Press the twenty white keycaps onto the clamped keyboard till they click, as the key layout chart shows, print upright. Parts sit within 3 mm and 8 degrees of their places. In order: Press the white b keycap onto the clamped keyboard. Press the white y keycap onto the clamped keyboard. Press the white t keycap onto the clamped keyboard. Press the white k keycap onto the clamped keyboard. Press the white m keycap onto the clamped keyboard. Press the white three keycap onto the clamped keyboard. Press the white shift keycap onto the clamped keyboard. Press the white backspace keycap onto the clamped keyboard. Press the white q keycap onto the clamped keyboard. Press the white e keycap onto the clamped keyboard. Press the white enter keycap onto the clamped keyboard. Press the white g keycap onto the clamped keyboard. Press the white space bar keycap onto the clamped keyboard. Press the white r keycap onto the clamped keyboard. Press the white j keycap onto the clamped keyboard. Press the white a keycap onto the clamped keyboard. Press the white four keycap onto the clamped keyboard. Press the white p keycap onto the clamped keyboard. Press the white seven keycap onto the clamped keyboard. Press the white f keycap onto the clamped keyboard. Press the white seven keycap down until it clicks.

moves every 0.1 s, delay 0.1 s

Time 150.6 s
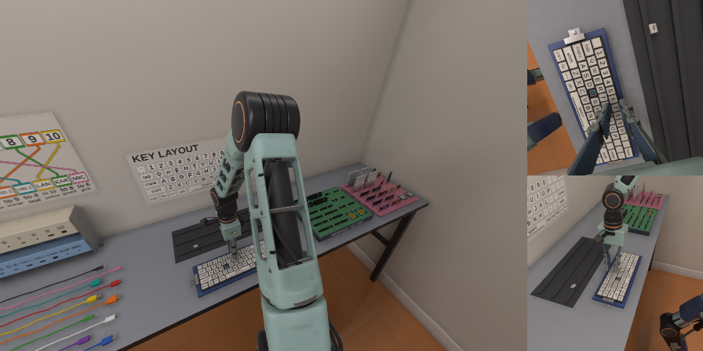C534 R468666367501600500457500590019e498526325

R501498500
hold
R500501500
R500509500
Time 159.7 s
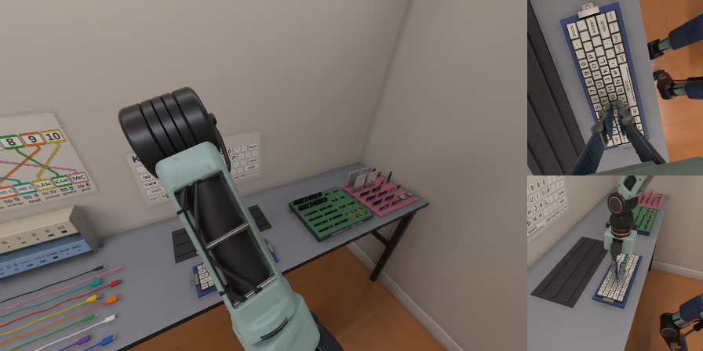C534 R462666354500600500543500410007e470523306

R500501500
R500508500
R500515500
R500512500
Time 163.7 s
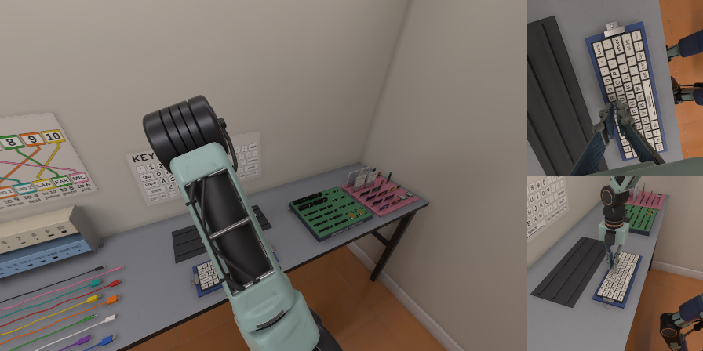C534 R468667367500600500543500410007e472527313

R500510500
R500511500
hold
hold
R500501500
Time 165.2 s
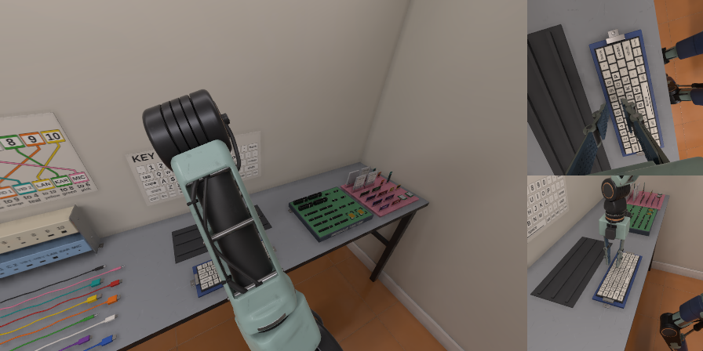C534 R470661368500600500543500410030e473525311

R498498501493485500500
R498498501490478501500
R497498500488475502500
R497499500488474504500
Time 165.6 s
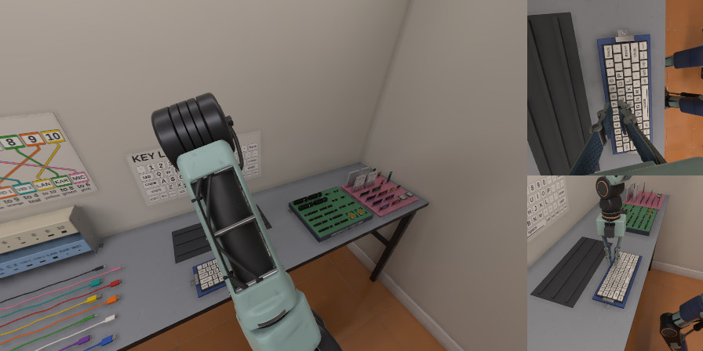C534 R469661368500600491561493421008e475527315

R497499501488473505500
R497500501488474506500
R497501501487474508500e504519522
R497502500487475509500
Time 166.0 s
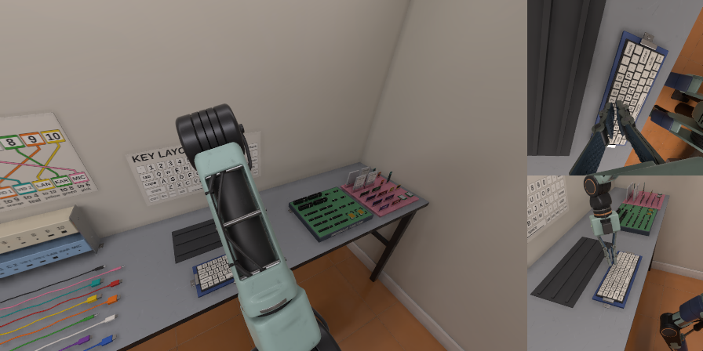C534 R468660368501596473587486454007e477533324

R497502500488476510500
R497503500488476511500
R497504500488477512500
R497505501488477514500
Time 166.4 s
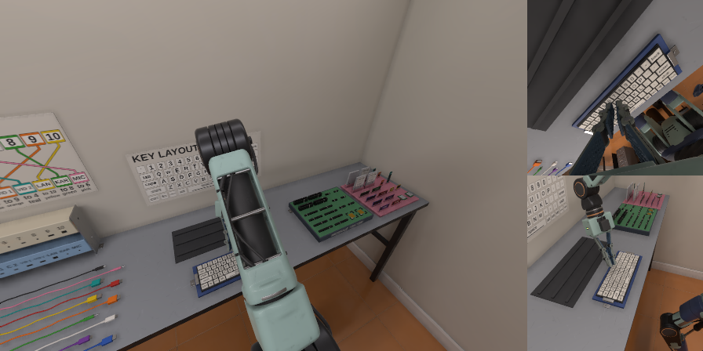C534 R467661368501590456600495492007e480542334

R498505501488478515500
R499505500490482513500
R498504499493488509500
R499503500496493505500
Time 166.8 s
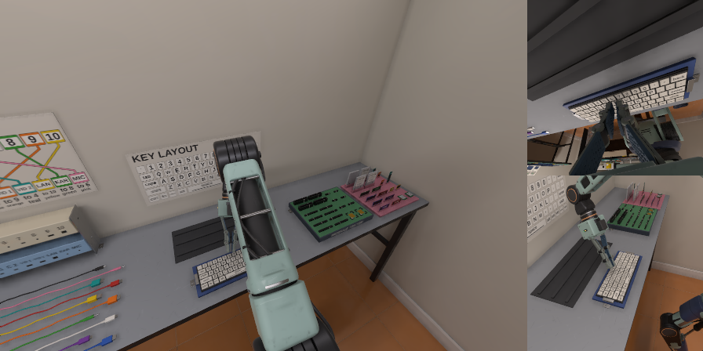C534 R466663368501581441596516523007e484553342

R500501500499498502500
R500500500
hold
R500501500
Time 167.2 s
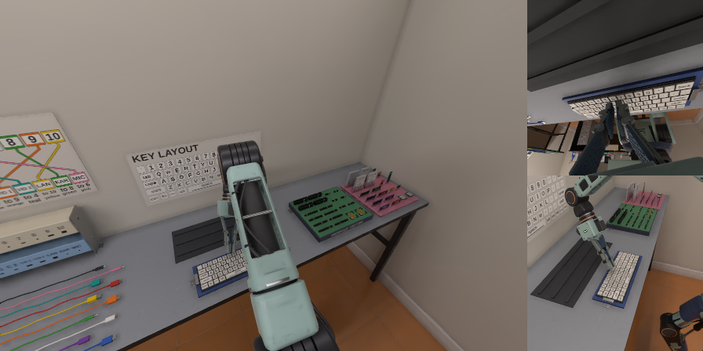C534 R465663368500579439593521528007e485556344

R500505500
R500509500
R500509501
R500506501
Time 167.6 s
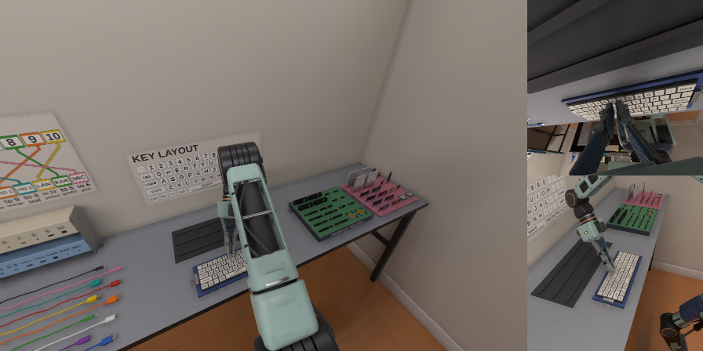C534 R465665368500579439594521528007e484557344

R500504500
hold
hold
R499500500
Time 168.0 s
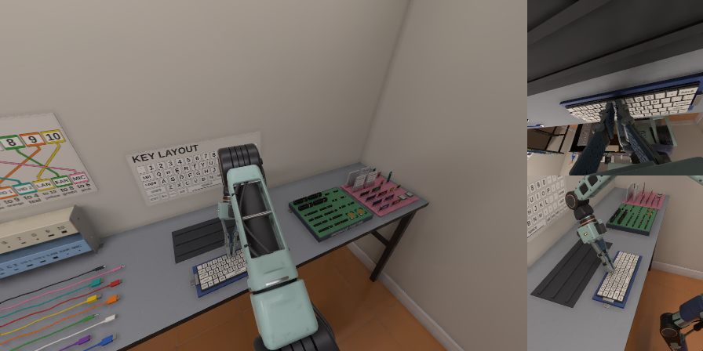C534 R465667369500579439594521528007e484558345

R499497500
R500494500
R500491500
hold
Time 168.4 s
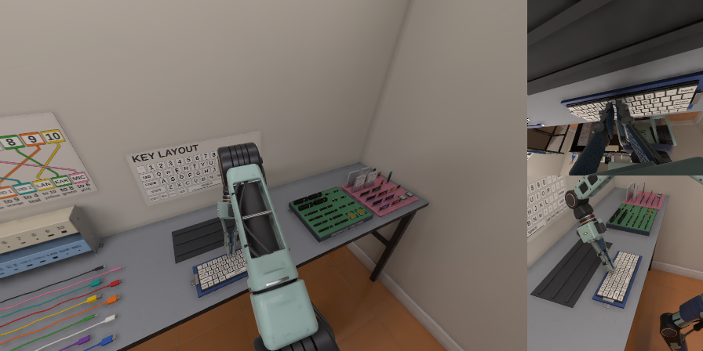C534 R465665368500579439594521528007e484557344

R500498500
hold
hold
R501498501504499500523
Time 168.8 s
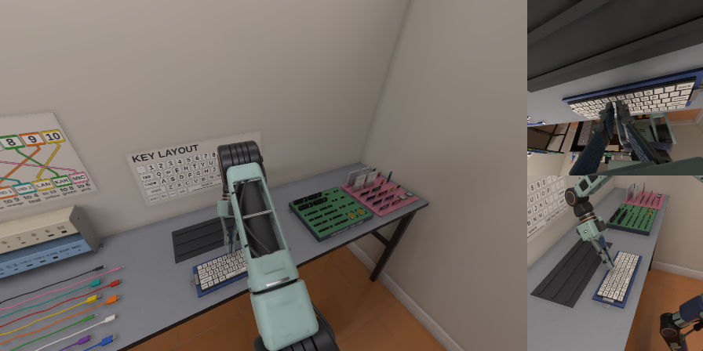C534 R465664368500579439594521528007e485556344

R501495501509499500500
R501493500514498501500
R502494500516498501500
R502495501516498501500
